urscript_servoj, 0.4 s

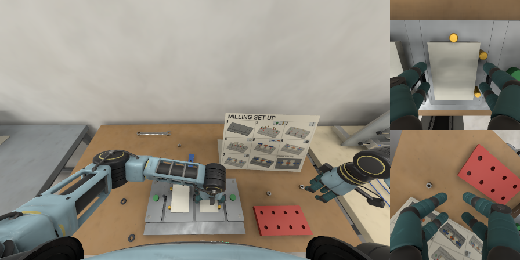R joints 103 117 -116 129 76 -83 -111, 271 -450 158, 0 0 -100, -57 82 0, 22, tips 19 -19 131, 19 19 131, -19 19 131, -19 -19 131. L joints 54 8 -95 105 -127 90 9, 272 -61 61, 1 0 -100, 0 -100 0, 85, tips 19 51 131, 19 -51 132, -19 -51 132, -19 50 132. Torso joints 822. Base. Head 0 50. Camera 129 -3 668, 65 0 -76, 0 -100 0
servoj([1.7921, 2.0499, -2.0181, 2.2458, 1.3339, -1.4436, -1.9427]) # right
rq_move(204) # right
set_thumb([0.019, -0.019, 0.131]) # right
set_index([0.019, 0.019, 0.131]) # right
set_middle([-0.019, 0.019, 0.131]) # right
set_ring([-0.019, -0.019, 0.131]) # right
servoj([0.9482, 0.1357, -1.6599, 1.8314, -2.2193, 1.5711, 0.1544]) # left
rq_move(60) # left
set_thumb([0.019, 0.051, 0.131]) # left
set_index([0.019, -0.051, 0.132]) # left
set_middle([-0.019, -0.051, 0.132]) # left
set_ring([-0.019, 0.050, 0.132]) # left
set_torso([0.822])
set_base([0.000, 0.000, 0.0000])
set_head([-0.0015, 0.8681])

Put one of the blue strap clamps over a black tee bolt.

servoj([1.0159, 0.1302, -1.5721, 1.9309, -2.1219, 1.6889, 0.1978]) # left
rq_move(59) # left
set_base([0.000, 0.000, -0.0002])
